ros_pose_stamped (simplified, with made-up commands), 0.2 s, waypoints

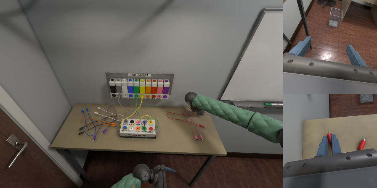R 848 -426 895, 10 -59 -80, -99 -17 0, 12. L 404 -169 812, 0 -87 -50, -100 0 0, 99. Base. Camera 147 0 1673, 76 4 -65, 4 -100 0
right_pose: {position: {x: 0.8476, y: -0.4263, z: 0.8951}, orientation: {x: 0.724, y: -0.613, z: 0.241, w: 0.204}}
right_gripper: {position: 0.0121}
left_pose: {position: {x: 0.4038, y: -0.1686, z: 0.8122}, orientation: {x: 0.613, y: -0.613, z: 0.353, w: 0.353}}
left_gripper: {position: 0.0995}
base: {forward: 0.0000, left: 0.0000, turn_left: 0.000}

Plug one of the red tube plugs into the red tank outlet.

right_pose: {position: {x: 0.8457, y: -0.4050, z: 0.9378}, orientation: {x: 0.765, y: -0.562, z: 0.254, w: 0.187}}
right_gripper: {position: 0.0000}
left_pose: {position: {x: 0.4033, y: -0.1686, z: 0.8123}, orientation: {x: 0.613, y: -0.613, z: 0.353, w: 0.353}}
base: {forward: 0.0001, left: 0.0000, turn_left: 0.000}
